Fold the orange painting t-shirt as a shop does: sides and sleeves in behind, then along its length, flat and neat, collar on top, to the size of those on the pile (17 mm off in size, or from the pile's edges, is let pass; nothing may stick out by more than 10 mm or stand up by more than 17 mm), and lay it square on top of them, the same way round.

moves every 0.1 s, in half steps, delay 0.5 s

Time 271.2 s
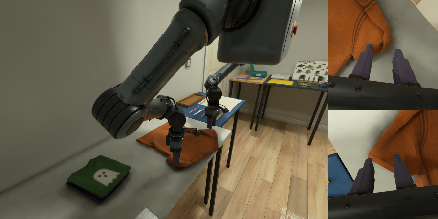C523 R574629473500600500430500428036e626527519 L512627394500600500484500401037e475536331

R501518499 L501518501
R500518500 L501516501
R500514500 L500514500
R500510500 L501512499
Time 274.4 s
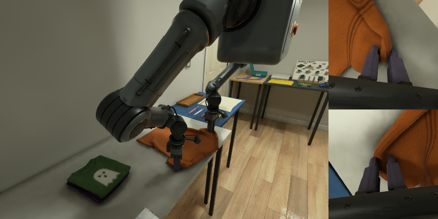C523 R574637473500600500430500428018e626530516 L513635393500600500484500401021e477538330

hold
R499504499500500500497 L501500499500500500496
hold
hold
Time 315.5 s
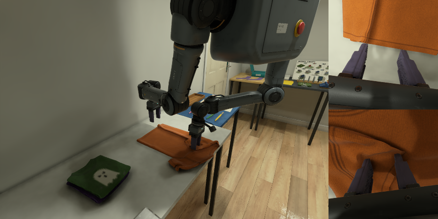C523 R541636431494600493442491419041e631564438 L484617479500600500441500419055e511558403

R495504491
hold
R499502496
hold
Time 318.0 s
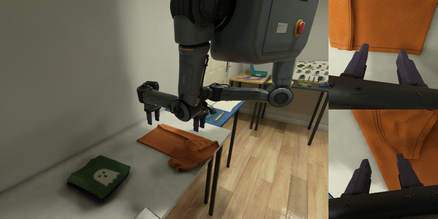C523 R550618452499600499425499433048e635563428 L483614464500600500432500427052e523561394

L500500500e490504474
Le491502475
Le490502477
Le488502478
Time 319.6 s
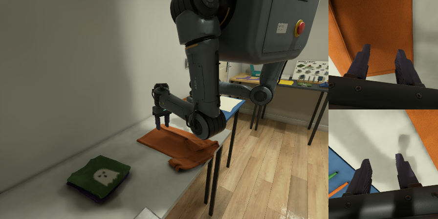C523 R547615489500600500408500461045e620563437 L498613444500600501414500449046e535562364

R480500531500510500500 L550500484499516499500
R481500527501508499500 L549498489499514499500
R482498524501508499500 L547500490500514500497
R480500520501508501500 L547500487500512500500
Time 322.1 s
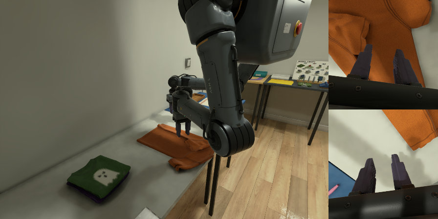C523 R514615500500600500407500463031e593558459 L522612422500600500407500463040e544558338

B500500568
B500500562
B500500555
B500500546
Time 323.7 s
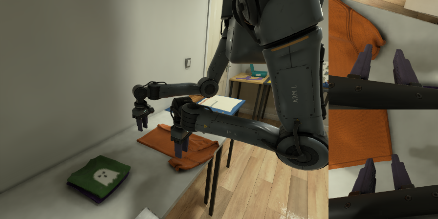C523 R468616448500600500442500419031e557558456 L517612387500600500442500419040e580558327

R491532508 L498536507
R493532507 L498538504
R494532505500502500500 L498538504
R496530501 L498536504
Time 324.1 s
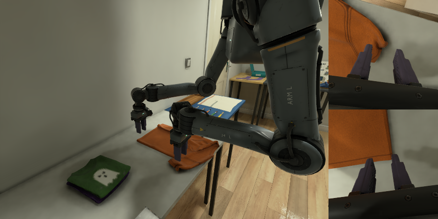C523 R465621450500600500442500419031e554557458 L516618389500600499442499419040e575560325

R499528501 L499534501
R499526501 L500528500
R499524501 L501526499
R500522500 L500524500
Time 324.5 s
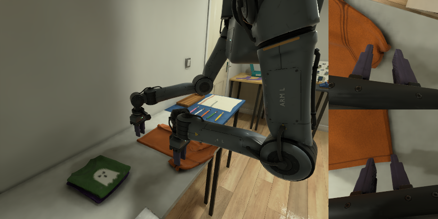C523 R463628451500600500442500419028e551556459 L515626390500600499442499419037e569560321

R500518500 L500520500500500500497
R500510500
L501506499
L500506500500500500496
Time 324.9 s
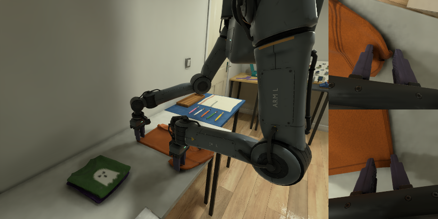C523 R462634452500600500441500419028e548554460 L515634391500600499442499419037e563561319

L500506500500500500509
L500506497
hold
hold
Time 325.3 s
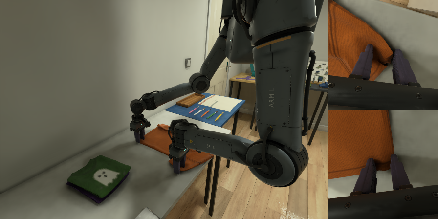C523 R462637452500600500441500419028e547554460 L515637391500600500442500419037e561561318

R503506500499500501497 L501506499499500501496
R504506502499500501504 L503506500499500501490
R505504503 L504506502
R504504504500500500490 L505504503500500500490
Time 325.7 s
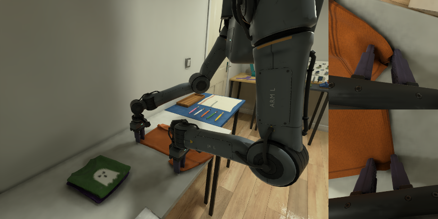C523 R462637452500600501441501419028e547554460 L515637391500600501442501419033e561561319

R504506504 L504504502499500499492
R504504502499500499497 L503504500497500500492
R505504503 L503504500499500501500
R504506502500498500497 L503504500499500501496
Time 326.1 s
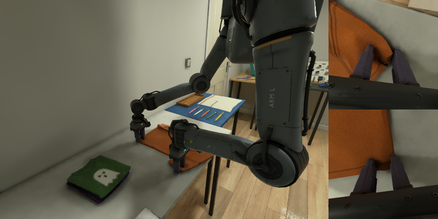C523 R462637452500600500441500419028e547554460 L515637391500600500442500419035e561561318

R505504503
R507504505500500500494 L503504500500500500493
R508504506500500500494 L505504503500500500493
R508504506 L505504503
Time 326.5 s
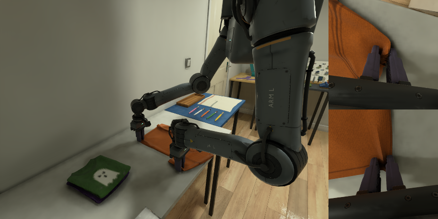C523 R462637453500600500441500419016e548554460 L516637392500600500442500419018e561561319

R508504506499500499495
hold
hold
L503504500500500500490
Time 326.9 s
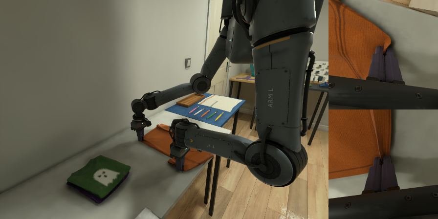C523 R463637453500600500442500419004e548554461 L516637393500600500442500419006e560561319

hold
hold
hold
hold
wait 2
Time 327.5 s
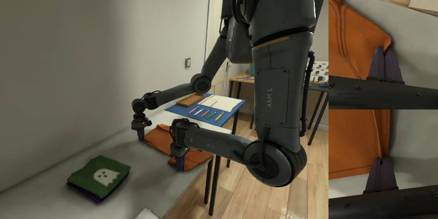C523 R463637454500600500442499419003e549555461 L516637393499600500442500419006e560561318

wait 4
Re492496515
Re487492525
Re486490523
Re485490522
Re485490519 L503500500
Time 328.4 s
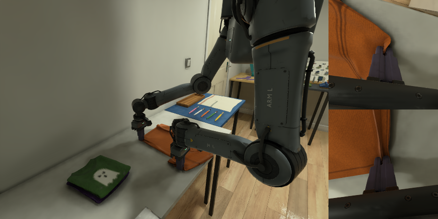C523 R463637454500600500442499419003e549555461 L516637393500600500442500419005e560561318

R504498502 L503490500
R504492502 L503478503
R503490500 L501470504
R500488500 L501470504
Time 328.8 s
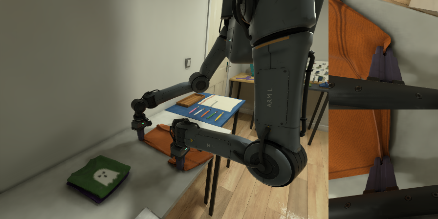C523 R463637454500600500442500419003e547553465 L516637393499600500442500419005e560561318

R499486501 L503472506
R503488503 L503472506
R503488503 L504472507
R503488503 L508470509
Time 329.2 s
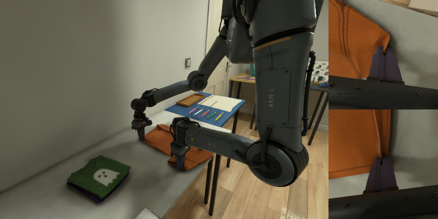C523 R464637454500600500442500419003e546553467 L517635393500600500442500419005e562561319

R501488504 L506470510
R501488504 L506472510
R503488503 L508470515
R504488504 L512470516
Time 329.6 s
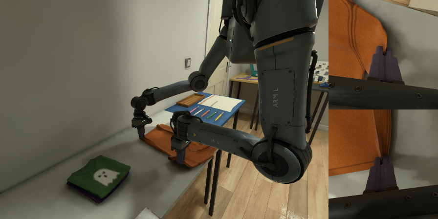C523 R464634455500600500442500419003e547553467 L517628394500600500442500419005e565561321

R504488507 L516470521
R505488509499500501500 L517470525497500500500
R508490509 L520472528
R508492512499500501500 L522476531e497502521
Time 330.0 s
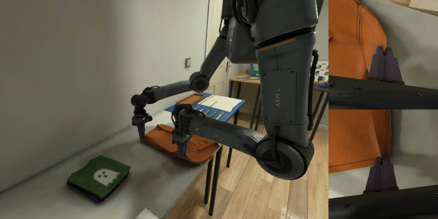C523 R465631456500600500442500419003e548554467 L519621397500600500442500419005e569561324

R508492512497500503500 L524480533499500501500e490504519
R508494512494500505500 L523484535497500503500e481506517
R511496512491500505500 L526490535496500504500e476506518
R509496513491500505500 L528492537496500504500
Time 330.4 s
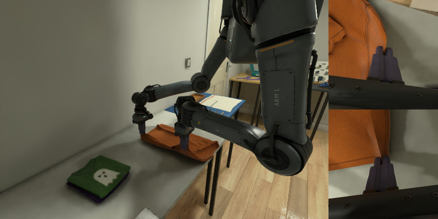C523 R466628457500600499442499419003e550555466 L522615401500600499442499419005e570561327

R509498513491500505500 L529494538494500503500
R509500513493500507500 L529496538494500503500
R511502512493500507500 L527502540496500504500
R509504513490500506500 L528508537496502504500
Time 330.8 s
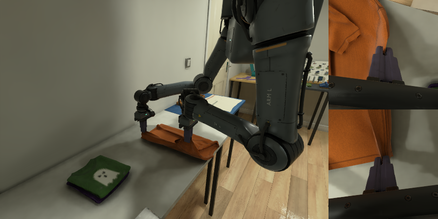C523 R467626459497600496442495419003e554557466 L527610409498600498442497419005e567562331

R508504512490500506500 L526514538494502503500
R509506513493502507500 L525518537494500503500
R508506512493502507500 L524518533497500503500
R508508509491500505500 L520516525497500503500
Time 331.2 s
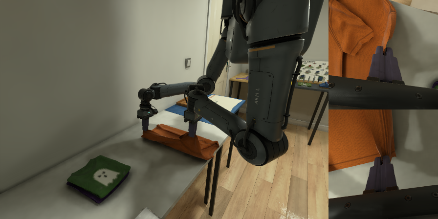C523 R470626462493599490442488419003e558558465 L534608417495600494442492419005e562563337

R507508507491498505500 L510512515
R505508509494500505500 L504504507
R503504503497500503500
hold
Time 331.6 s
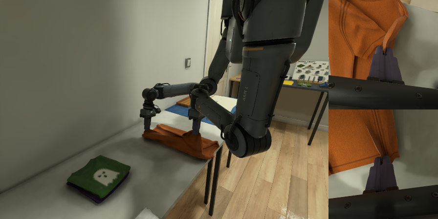C523 R472627465488598483443479421003e561559465 L539611426493599489442487420005e556564344

hold
R499500501
hold
hold
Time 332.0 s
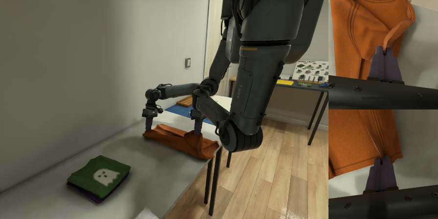C523 R473628467484596478444472422003e563560465 L542614429491599488442485420005e554563348

hold
R501502501 L503504503
R503502503499500501500 L505510506501500499500
R504504504 L506512510
R503504506499500501500 L508512512504500499500
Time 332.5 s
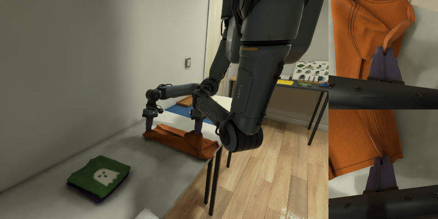C523 R473629467484596477444472422003e563560465 L542614429491599488442485420005e554563348

R504504507499500501500 L508512512504500499500
R505506506e502500511 L506516510503500497500
R505506506499500501500 L508520512504500496500
R505506509497500503500 L508520512506498497500
R507508507496500501500 L508522509503498497500
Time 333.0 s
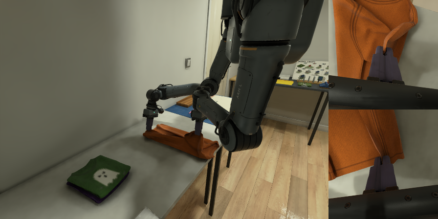C523 R474629468483596477444471422003e564560465 L543616431492599488442486420005e554563349

R507508507 L508524509503500497500
R505504509499500501500 L505522509
R505506509 L504522507
R504506507499500501500 L505522506
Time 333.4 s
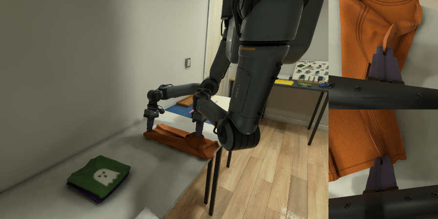C523 R475630470482595476444470422003e564560467 L545619433494599492442490420005e553563349

R505504506499500501500 L504522504
R505504506499500501500 L503520503
R504506504499500501500 L503516503
R504504504 L500514503
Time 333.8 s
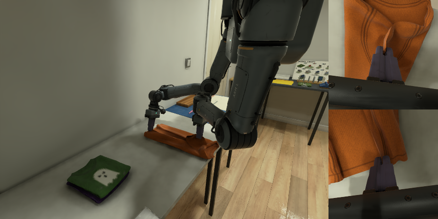C523 R476632471481595474445468423003e565560468 L547624435495600494442492419005e551563350

R504502504499500501500 L499514501
L501508501
hold
hold
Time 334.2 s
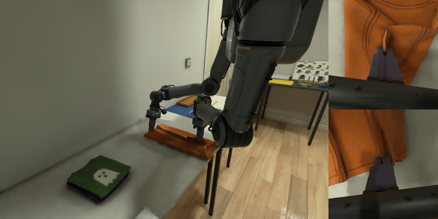C523 R477633473481594473445467423003e566560469 L548629436496600494442492419005e549563351

hold
hold
hold
R501502504 L499504499
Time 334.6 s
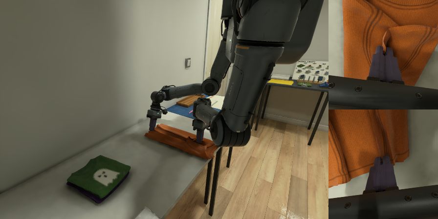C523 R478633474480594472445466424003e567561469 L548632437496600494442493419005e548563352

R504504507501500499500 L500506500
R505506506506500495500 L501506501
R504506504512500492512 L501504501500500500510
R503504503516500488500 L501504501501500499500
R504502504518500487524 L503502506503500497524
R504500507518500487500 L505502509503500497500
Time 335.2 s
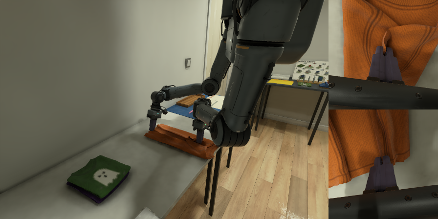C523 R478634474480594472445466424003e567560470 L548633437496600494442492419005e548563352

R506502510518500487529 L511500512504500499527
R509502513516500488500 L512500513506500497500
R510500515515500490500 L509500513506500495504
R512498516512500492500 L508498512504500496500
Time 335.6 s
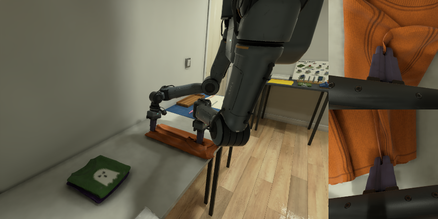C523 R479635475487597482443478421003e566560471 L548633437496600495442494419006e548563353

R513496518509500495500 L506494510
R512488513 L505486506
R508478509501500499503 L501476501
R503466500500500500503 L496468493
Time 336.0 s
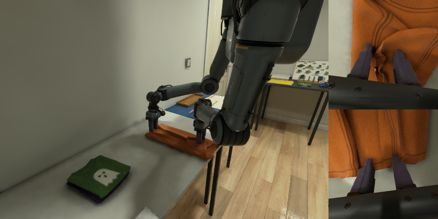C523 R481635478497600495442494419034e565560473 L550634440498600498442498419045e548563353

R500458494500500500503 L494464487
R498456489500500500503 L491464478
R496460487500500500503 L490468474
R496476493 L492482483
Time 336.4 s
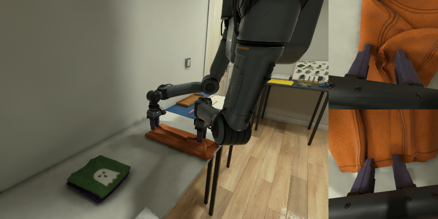C523 R483633481500600500441500419034e566560474 L551631442500600500442500419044e549563354

hold
L500500500
R500500500
hold
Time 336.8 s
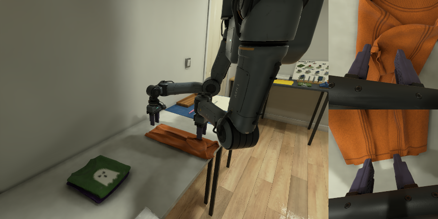C523 R483624480499600500441500419037e566561467 L550623438500600500442500419044e553563350

hold
hold
R502500485501500499493 L496502498501496499486
R503502468503500497483 L492502497501490499476
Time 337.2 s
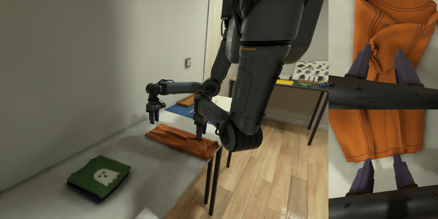C523 R483622479499600500442500419037e566561465 L549622437500600500442500419044e554563348

R502504458 L492504494501488499500
R504506459503500497492 L492506497504486499468
R505508458503500497500 L490510498504484499500
R504512456503500497488 L489512497504484499477
R504514459503500497500 L490514495506482497500
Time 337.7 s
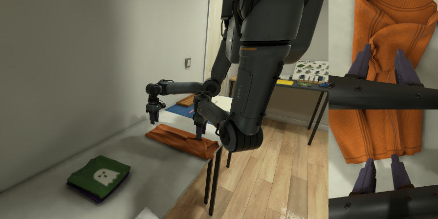C523 R483622477500600501442501419024e566561464 L548622436500600500444500417044e554563348

R504514462504500496500 L492516497506480497500
R503516468504500496500 L494518500506482497500
R503520476503500497500 L494520500504484499500
R502524485 L497522500501490499500
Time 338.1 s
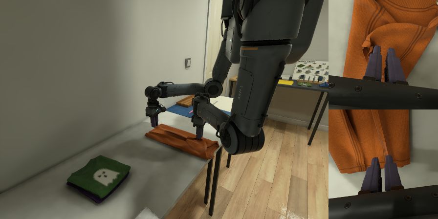C523 R484623467502600503442504419006e567561463 L546624436501600503453503412006e554564346

R501526489 L500524503501496499500
R500526492 L498524504
R500526494 L498524504
R500522500 L501518504
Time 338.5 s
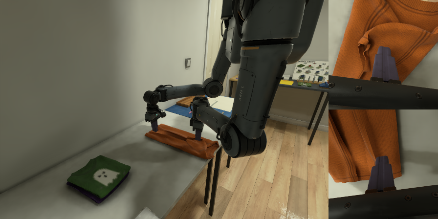C523 R485627459505600507442508419000e567561464 L545628435502600507466508406000e553564343

R501518501 L501514504e487500506
R500514500e492496512 L503512503
R501510501500500500514 L501508504500500500514
R504504507 L504504510
